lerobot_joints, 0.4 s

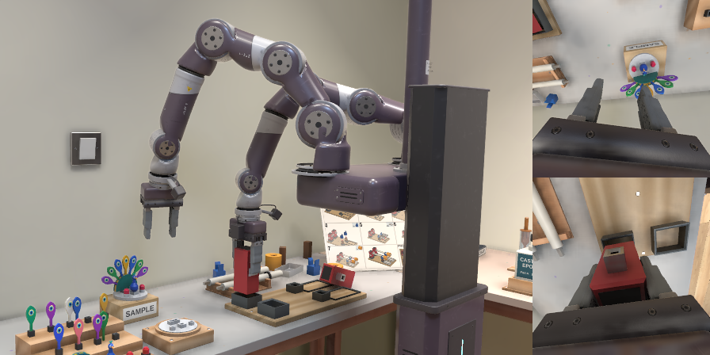R joints -56 73 -11 96 -1 21 -34, 313 178 119, 1 0 -100, -100 0 -1, 55. L joints 33 34 25 100 35 17 -86, 415 379 218, 19 -8 -98, 35 94 -1, 52. Torso joints 850. Base. Camera -815 1225 509, 71 -70 -10, -70 -71 2
{"right_j1.pos": -55.5, "right_j2.pos": 73.4, "right_j3.pos": -11.1, "right_j4.pos": 96.0, "right_j5.pos": -0.6, "right_j6.pos": 21.2, "right_j7.pos": -33.9, "right_grip.pos": 59, "left_j1.pos": 33.3, "left_j2.pos": 33.8, "left_j3.pos": 24.9, "left_j4.pos": 100.3, "left_j5.pos": 34.5, "left_j6.pos": 17.0, "left_j7.pos": -86.2, "left_grip.pos": 56, "t1.pos": 850.3, "forward.pos": 0.0, "left.pos": 0.0, "turn_left.pos": 0.0}

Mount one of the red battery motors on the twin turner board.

{"right_j1.pos": -55.1, "right_j2.pos": 73.7, "right_j3.pos": -10.8, "right_j4.pos": 96.0, "right_j5.pos": -0.6, "right_j6.pos": 20.5, "right_j7.pos": -34.2, "right_grip.pos": 48, "left_j1.pos": 33.3, "left_j2.pos": 33.8, "left_j3.pos": 24.9, "left_j4.pos": 100.3, "left_j5.pos": 34.5, "left_j6.pos": 17.0, "left_j7.pos": -86.3, "left_grip.pos": 56, "t1.pos": 850.4, "forward.pos": 0.1, "left.pos": 0.0, "turn_left.pos": 0.0}
